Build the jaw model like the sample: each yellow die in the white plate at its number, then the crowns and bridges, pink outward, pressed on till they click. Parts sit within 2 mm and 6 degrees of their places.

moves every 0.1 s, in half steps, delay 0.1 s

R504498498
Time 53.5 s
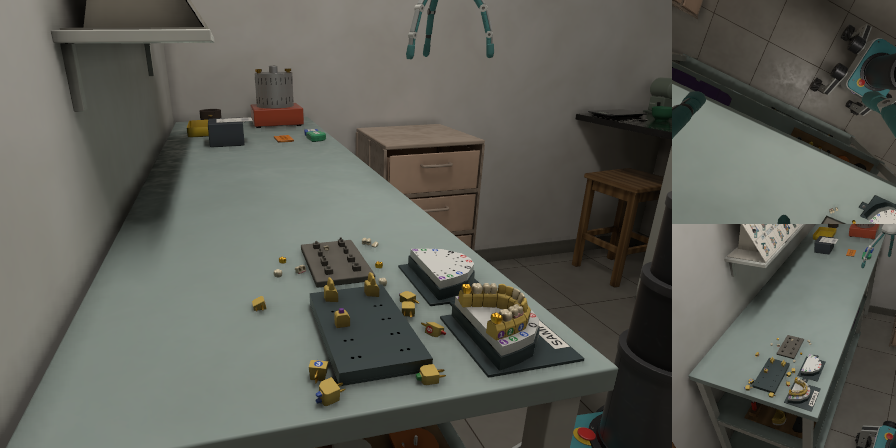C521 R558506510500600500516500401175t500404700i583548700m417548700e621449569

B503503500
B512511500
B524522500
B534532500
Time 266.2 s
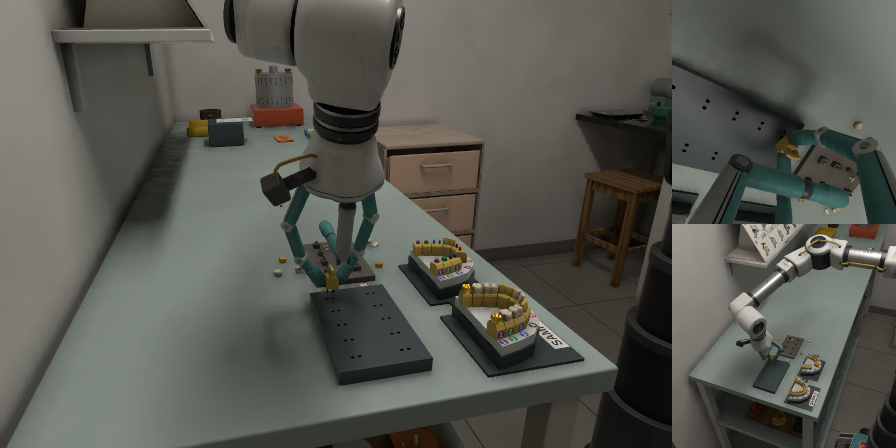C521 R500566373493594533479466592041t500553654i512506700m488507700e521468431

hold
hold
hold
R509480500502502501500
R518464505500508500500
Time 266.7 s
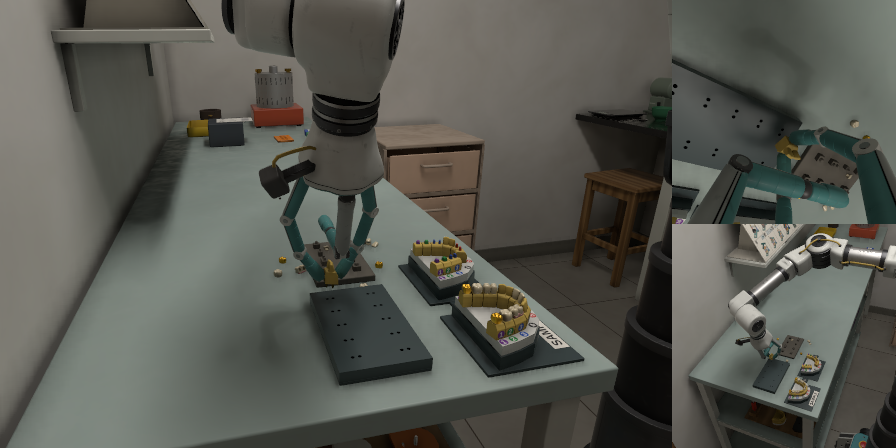C521 R500565373493594533479466592041t500553654i512506700m488507700e521467431

R540448514497520501500
R567444524496536500500
R598450535496554500500e496472560
R622460544496568500500
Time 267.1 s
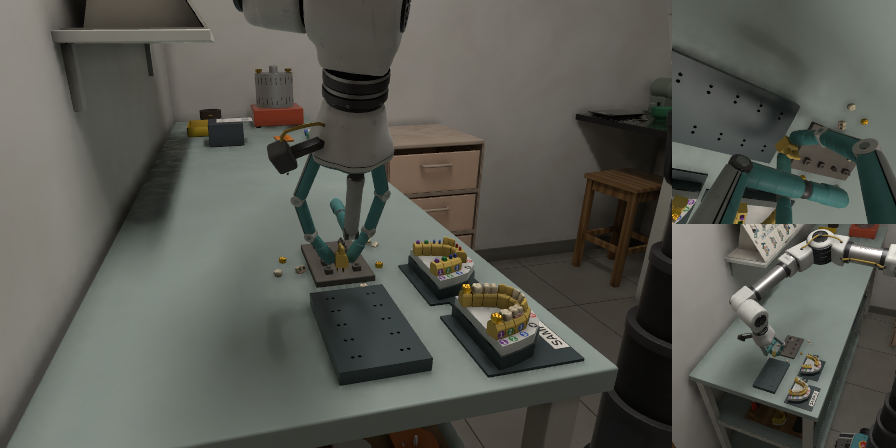C521 R505559374495594533487467593041t500553654i512506700m488507700e521464435

R639478551498578499500
R644494554501580498500
R633512550502574497500
R614526542505564496500
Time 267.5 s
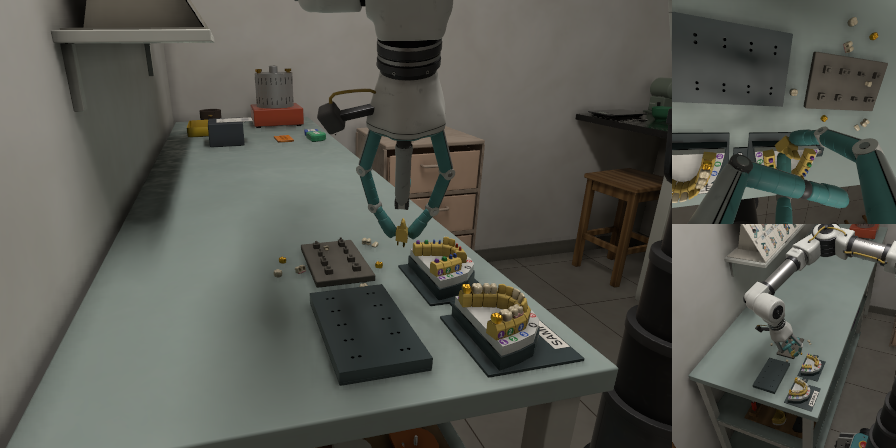C521 R524555381506595530522469593041t500553654i512506700m488507700e520462445

R584534530505548496500
R555538517504532498500
R530528508
R516516504501508498500
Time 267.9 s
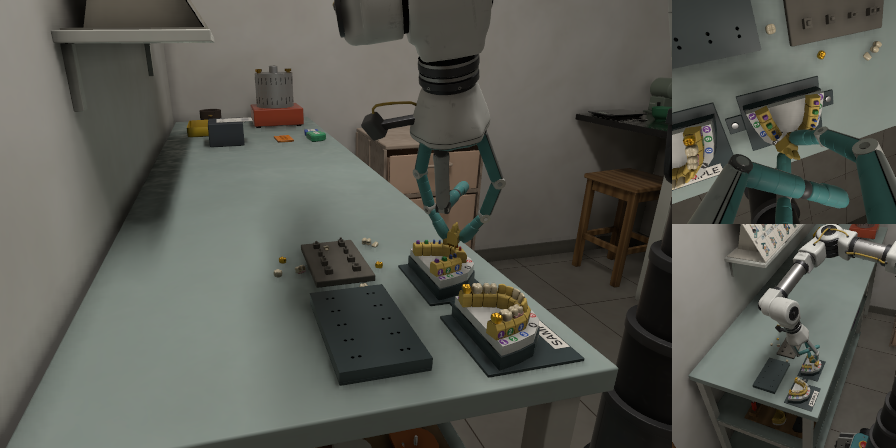C521 R540560387516594528547467582041t500553654i512506700m488507700e520466451

R506506501
hold
hold
hold
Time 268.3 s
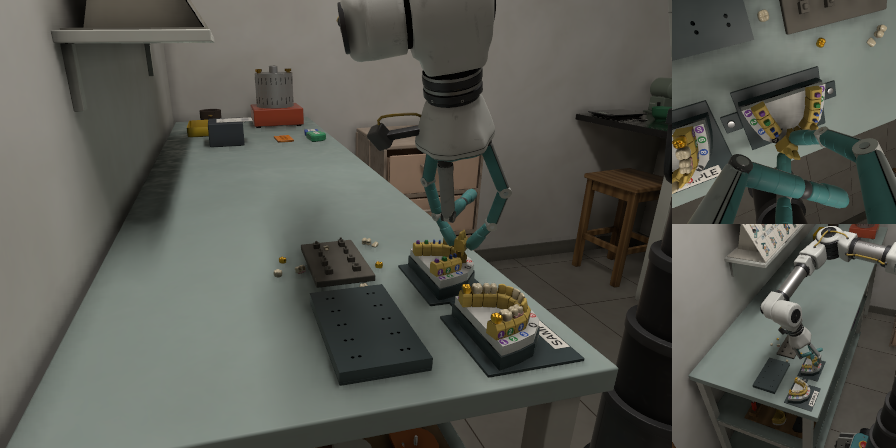C521 R541562388518594528549467580041t500553654i512506700m488507700e520468452

hold
R501500498499502502500
R501504498
R503508499
R503508499
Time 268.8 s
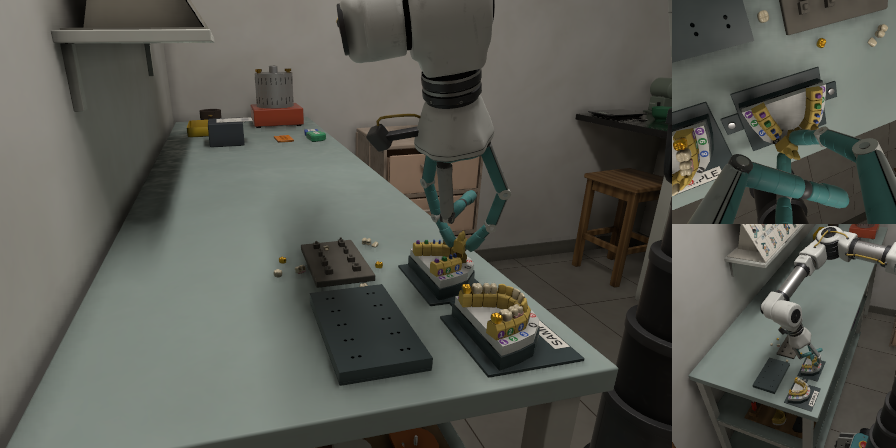C521 R541562388518594528550467580041t500553654i512506700m488507700e520468452

R503506499
hold
R502502497
hold
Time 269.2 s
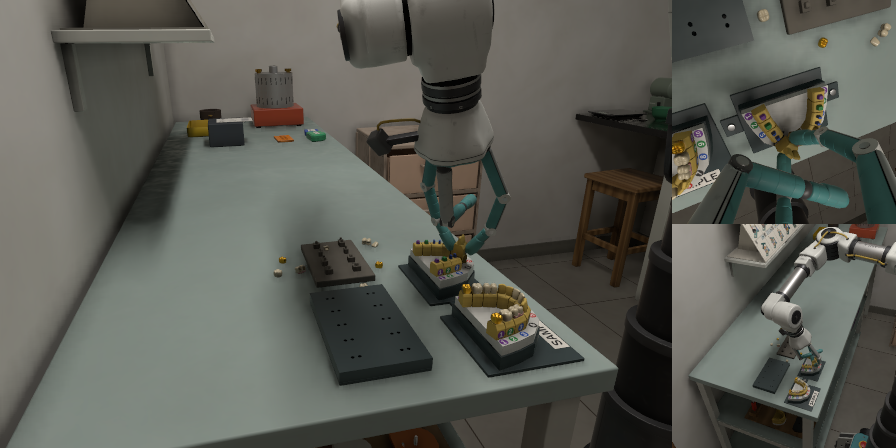C521 R541564388518594528550467580041t500553654i512506700m488507700e520469452

hold
R503500499
R503500499
R503504499
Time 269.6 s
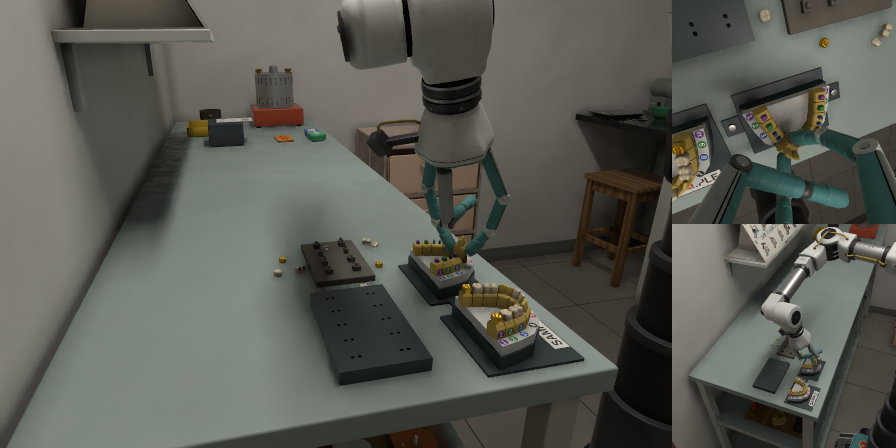C521 R541564388518594528550467580041t500553654i512506700m488507700e520469452

R503506499
R503510499
R501510498
R503512499
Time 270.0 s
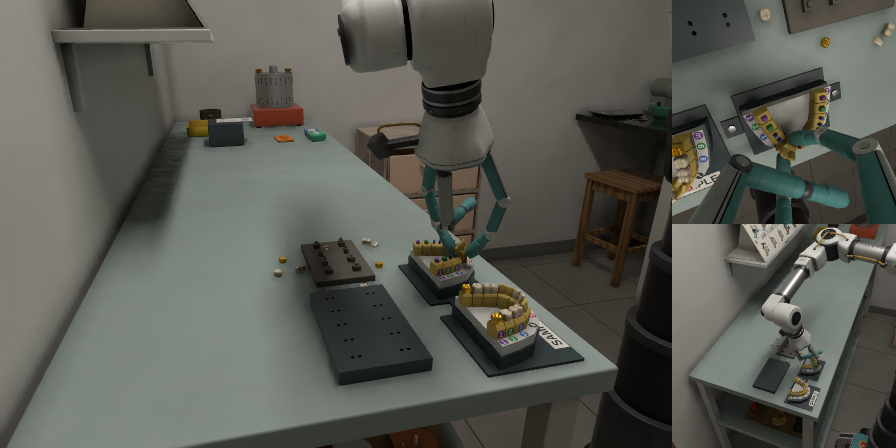C521 R541565388518594528550467580041t500553654i511506700m488506700e520470452

R503512499
R503510499
R503508499
R501506498
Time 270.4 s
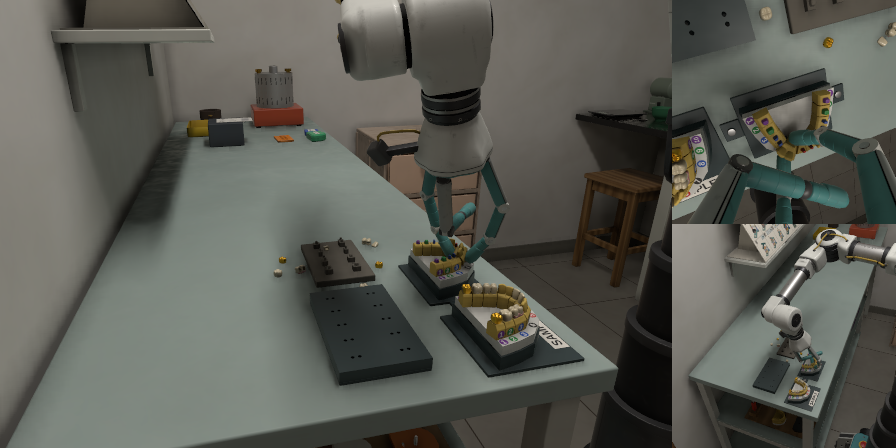C521 R541567388518594528550467580041t500553654i511506700m488507700e520471452

hold
hold
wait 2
R504496498
R504492498
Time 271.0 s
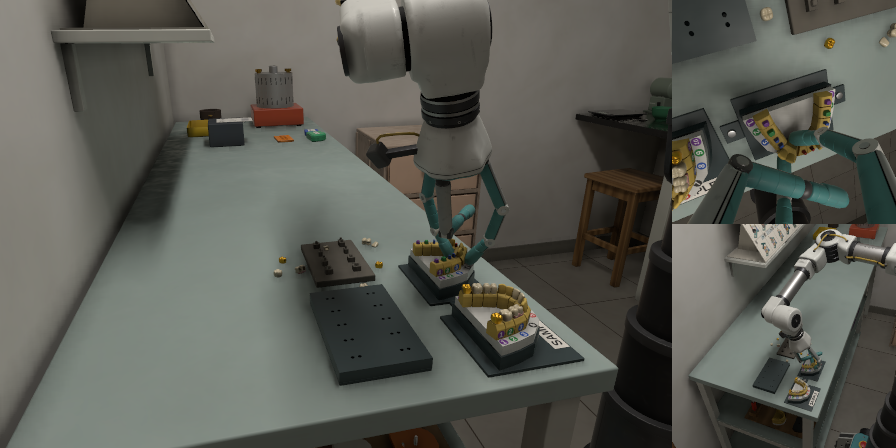C521 R541567388518594528550467580041t500553654i511506700m488507700e520471452

R504484498e499486502
R503476499
R503470499
R503470499
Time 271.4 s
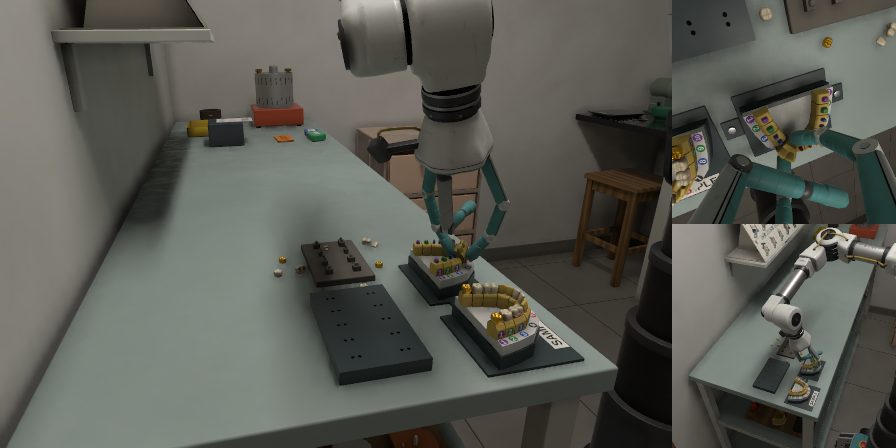C521 R541565388518595527550467580041t500553654i511506700m488507700e520470452

R503478499
hold
hold
hold
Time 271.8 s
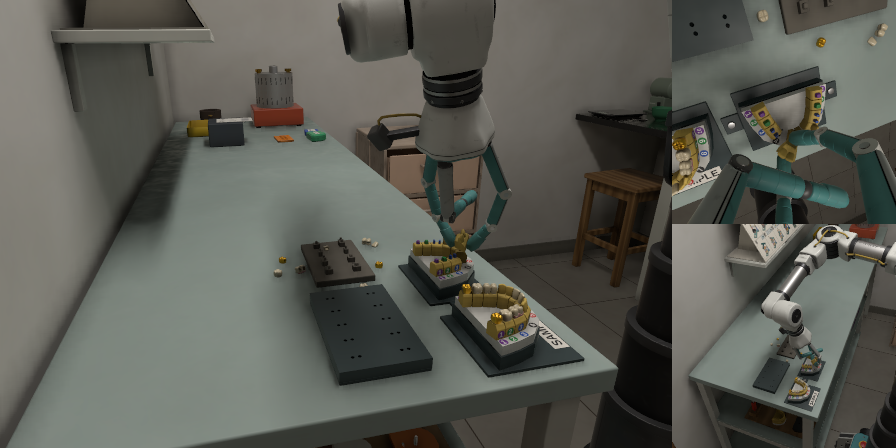C521 R541562388518595527550467580041t500553654i511506700m488507700e520467452

hold
R503496499491500504500
R503494502482502508500
R508494507468502516500
R510494510458504522500
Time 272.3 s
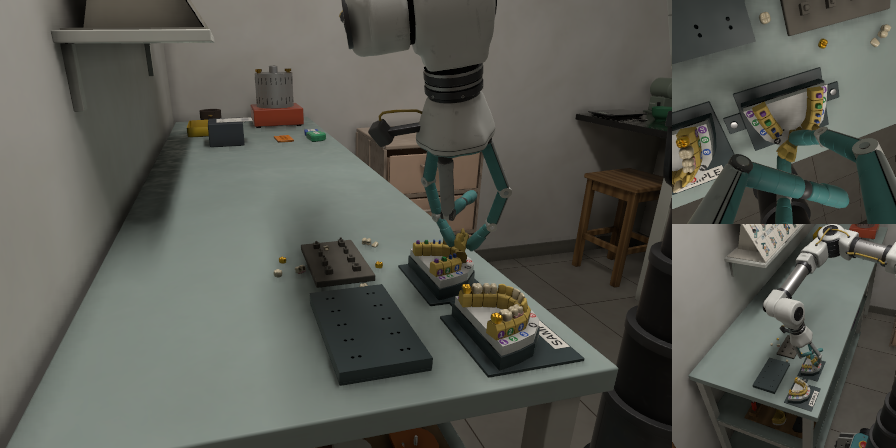C521 R541562388516596523551473581041t500553654i511506700m488507700e520467455

R511496513448504526500
R511498513446506527500
R510500510449506524500
R509502508457504519500
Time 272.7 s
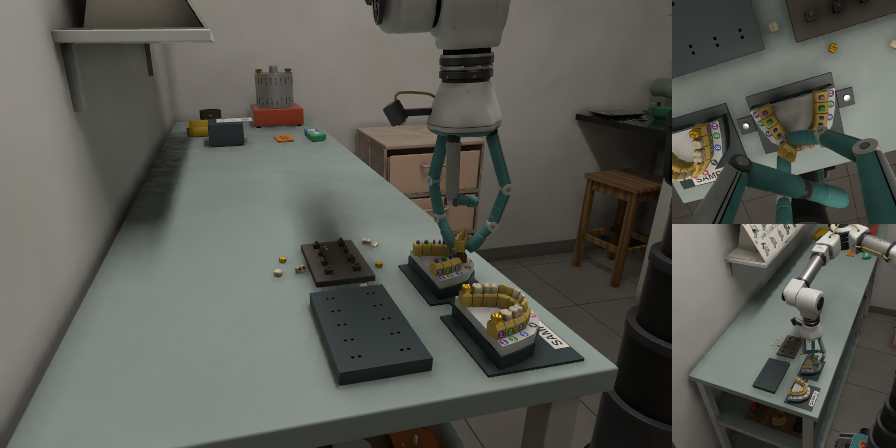C521 R541562388503600497555501583041t500553654i511506700m488507700e524466472

R510502503469502514500
R506502501478502510500
R505500499
R504500498494500503500
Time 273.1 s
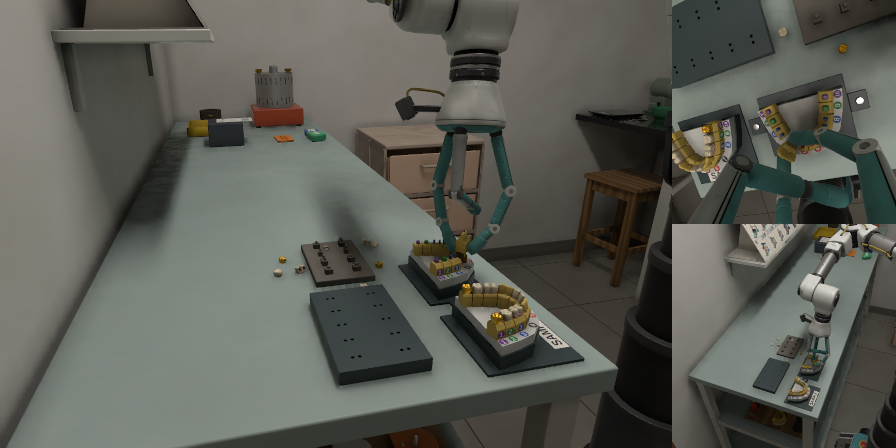C521 R542562388495598479556520581041t500553654i511506700m488507700e528468486

R504498498
R501498498499500502500
R503498499
hold
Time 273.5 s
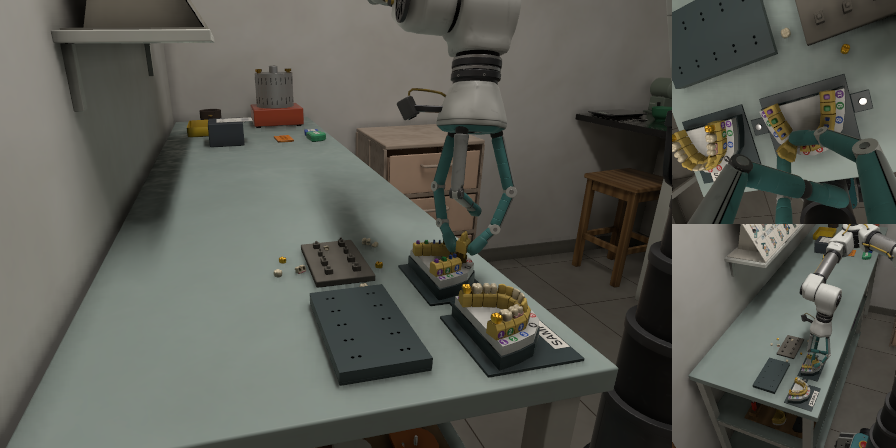C521 R542562388494597477555522580041t500553654i511506700m488507700e529469487

hold
R501502498
R501506498
R500508500
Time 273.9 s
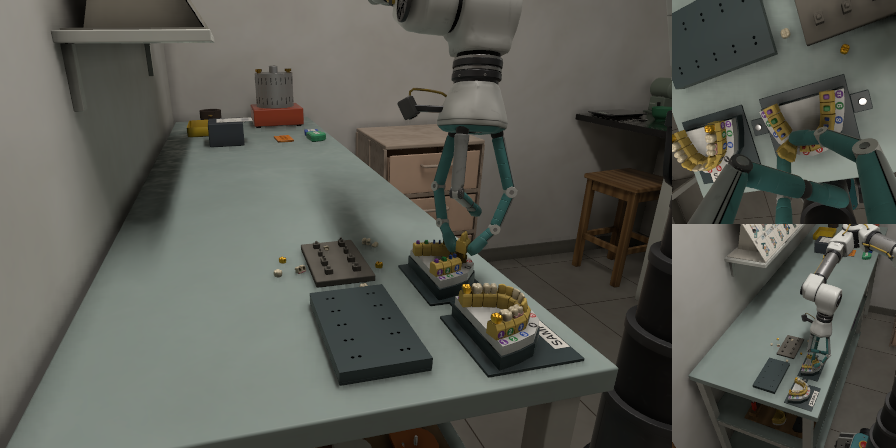C521 R542563388493597477555522580041t500553654i511506700m488507700e529469488

R503508499
R503506499
R503504499
R501504498
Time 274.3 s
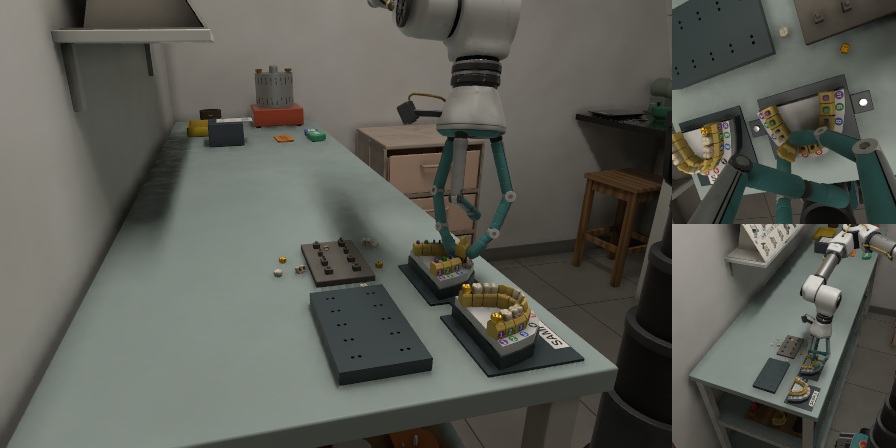C521 R542564388493597478555522580041t500553654i511506700m488507700e529470488

hold
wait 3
R500500500
hold
R500502500
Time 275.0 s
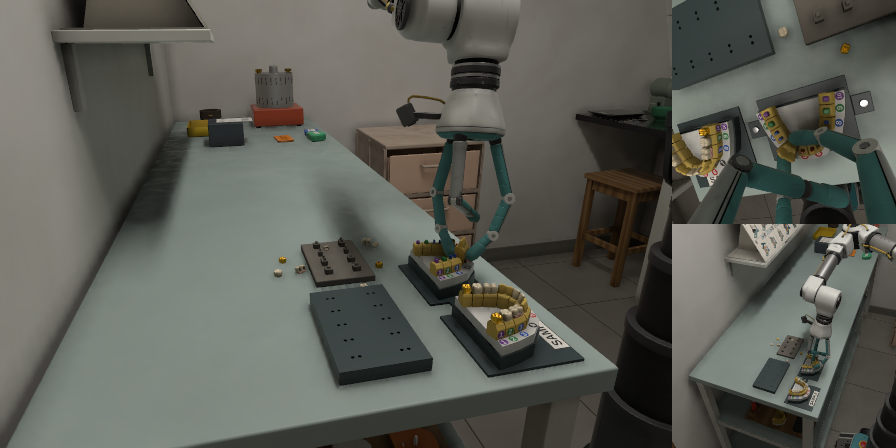C521 R541565388493597478555522580041t500553654i511506700m488507700e529470488

R500502500e503496506
R501504498
R501504498
hold
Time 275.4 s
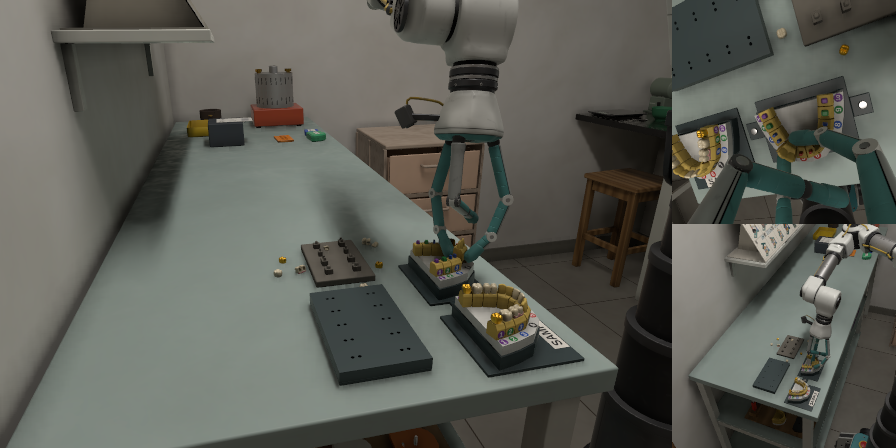C521 R541565388493597478555522580041t500553654i511506700m488507700e529470488

R503504499
R503504499
R504504498
hold
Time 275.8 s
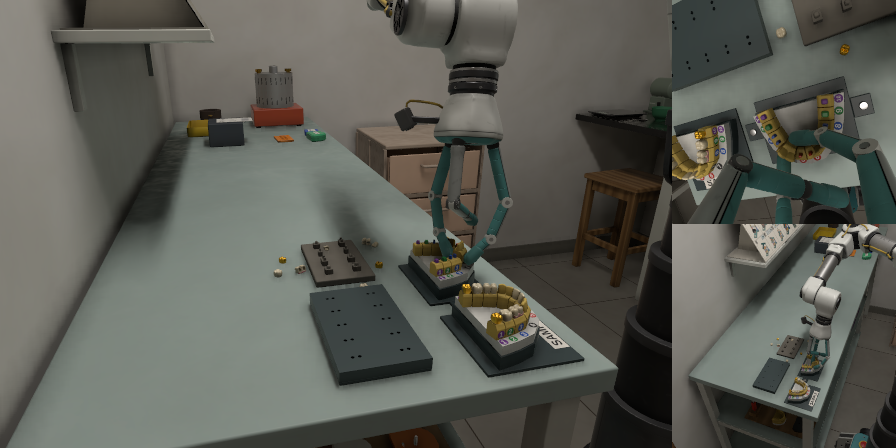C521 R541566388493597478555522580041t500553654i511506700m488507700e529470488

hold
hold
hold
Ri503502500m498501499
hold
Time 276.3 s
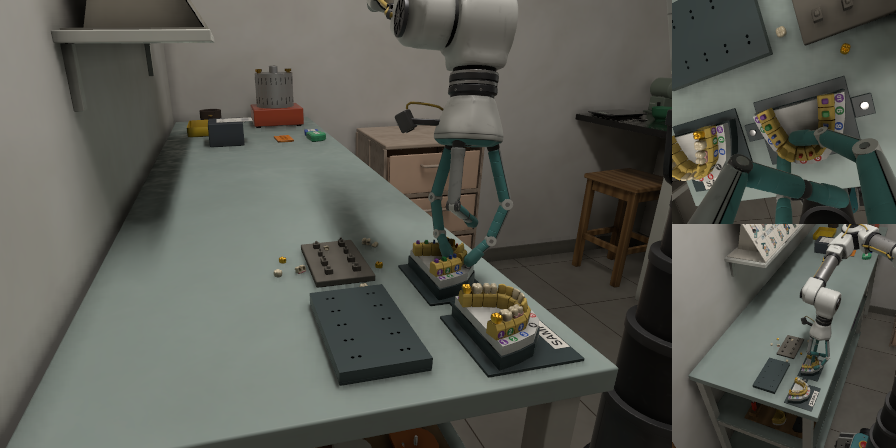C521 R541567388493597478555522580041t500553654i511506700m488507700e529471487

Rm498501499
Rm496502500
Rm495503501
Ri499500500
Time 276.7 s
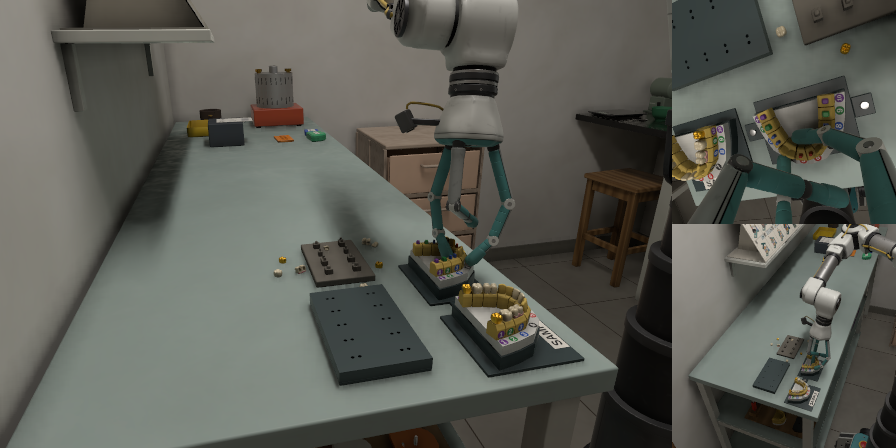C521 R541567388493597478555522580045t500553654i514508700m485508699e529471487

Rm498501501
hold
hold
hold
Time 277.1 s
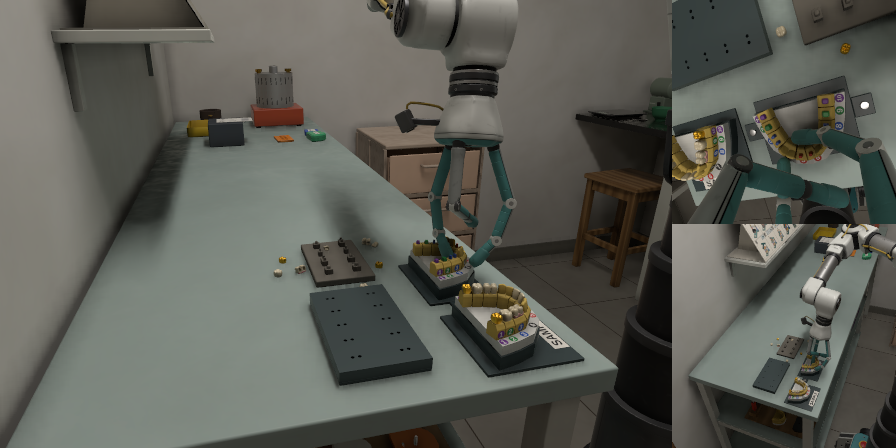C521 R541567388493597478555522580048t500553654i513508700m481511700e529471487

R503494499m500500499
R503488499
R503482499
R501476498
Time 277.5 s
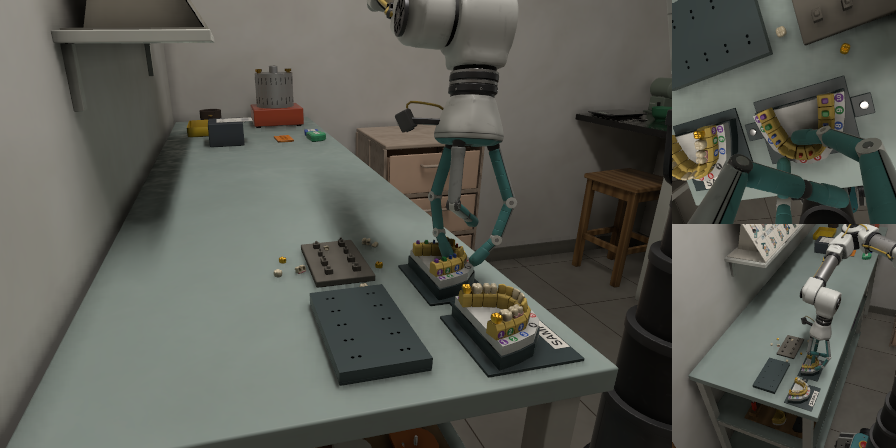C521 R541566388493597478555522580047t500553654i513508700m481510700e529470487

R501470498
R501466498
R503466499
R503466499500504500500
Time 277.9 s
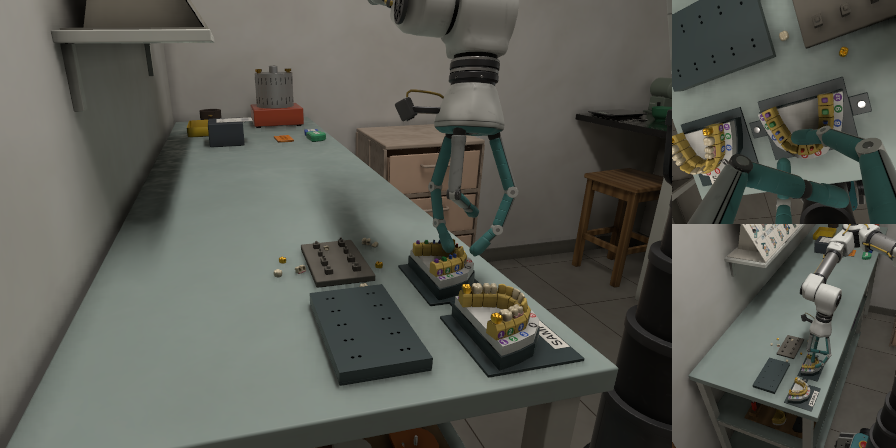C521 R541562388493597477555523580048t500553654i513508700m481511700e530468488

R496468502499522495500
R491470508496544486500e515488527
R481476517497572477500
R474482525496596470500
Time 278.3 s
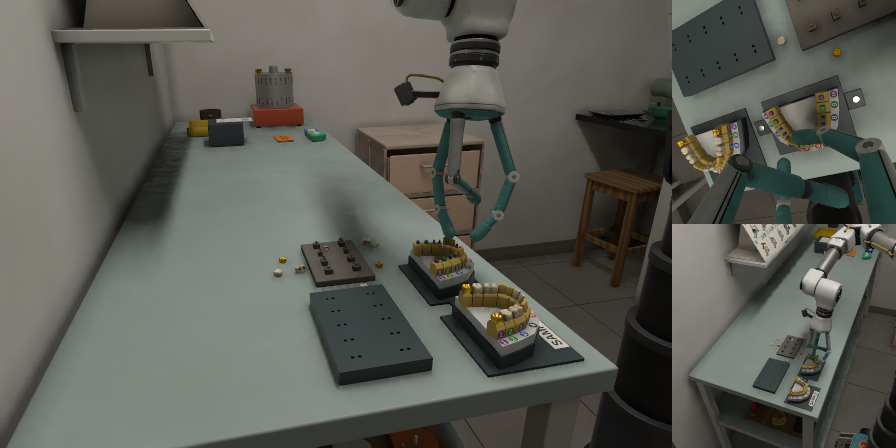C521 R541558389494597477563522575048t500553654i513508700m481511700e530466490

R471488527496612466500
R470494529497618464500
R471496527500610468500e521512535
R474500525500596472500e520506530
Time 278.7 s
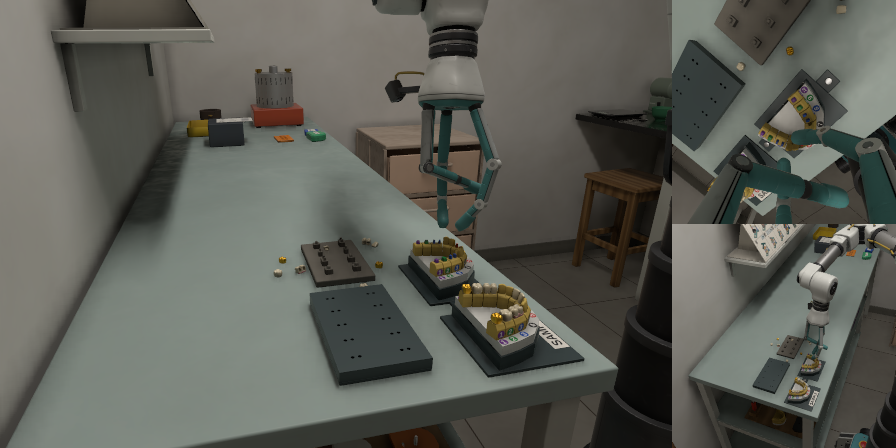C521 R537556393498597478594509532048t500553654i513508700m481511700e534468495

R481502517501576478500
R487506511500558484500
R494504506501536489500
hold
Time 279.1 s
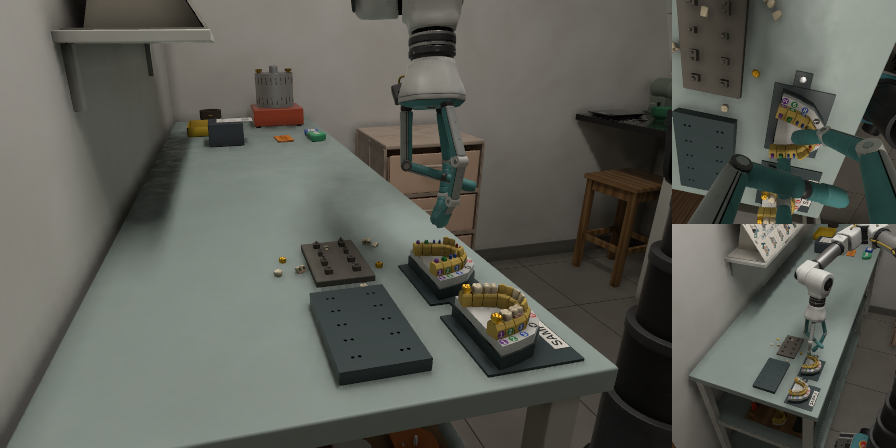C521 R533556396501598478599496487048t500553654i513508700m481511700e536468499

hold
hold
hold
hold
Rt500438544m505497500
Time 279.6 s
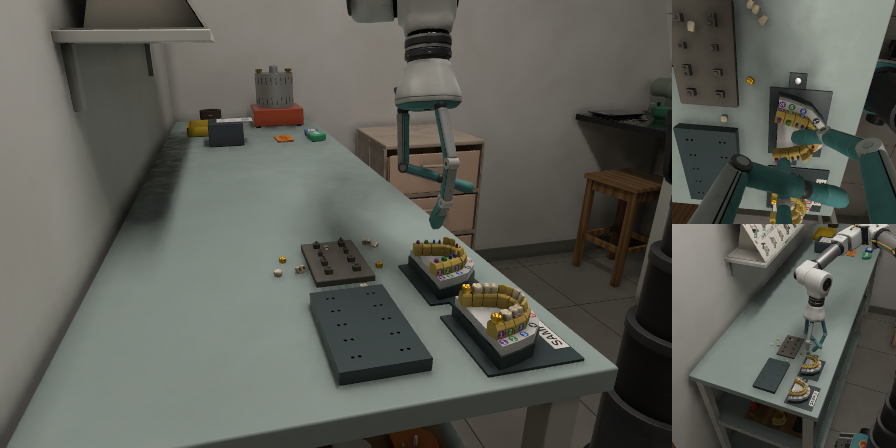C521 R532556397502598478597494478048t500553654i513508700m481511700e536469499

Rt500429545i505503500m501500500
Rt500438531i510506500m495503500
Rt500468506i514508500m488507500
Rt500476502i515509500m485509500
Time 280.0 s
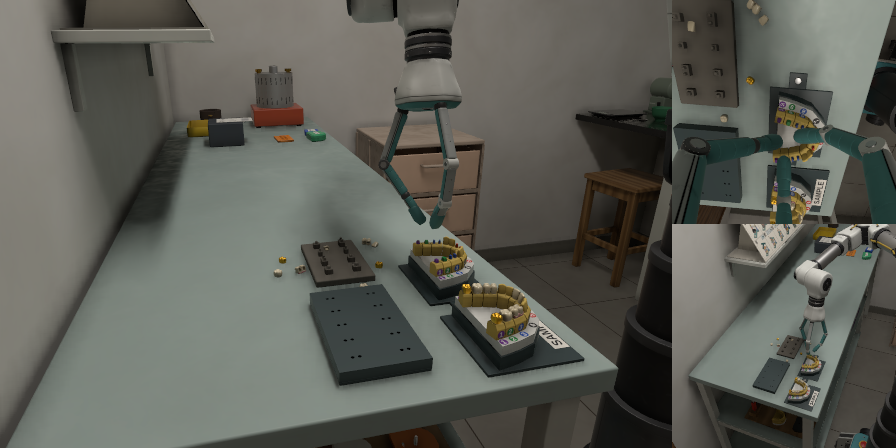C521 R532556397502598478597494478025t500486698i518511700m482510700e536469499

Rt500478501i515509500m484509500
Rt500480500i515509500m484509500
Rt500482500i516509500m485509500
Rt500483500i516509500m485509500
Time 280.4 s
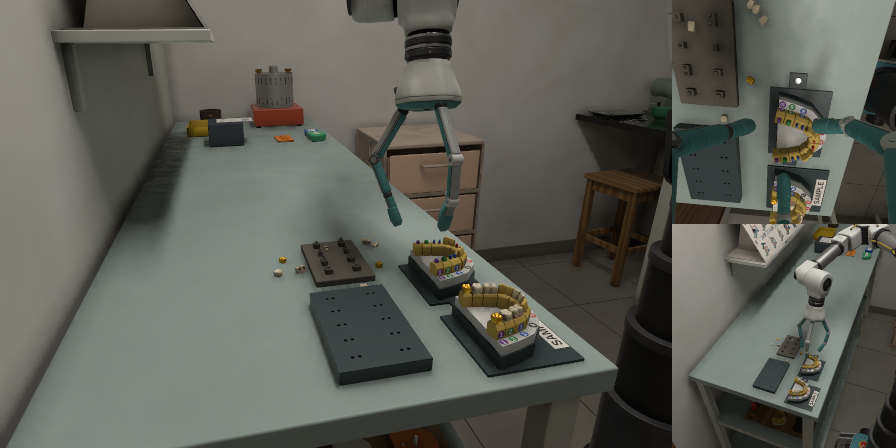C521 R532556397502598478597494479073t500457700i537522700m463521700e536469499

Rt500483500i516509500m485509500
Rt500483499i515508499m485509499
R500496500501508498500t500483499i515508499m485509499
R495492504500520496500t500483500i515508500m485509500
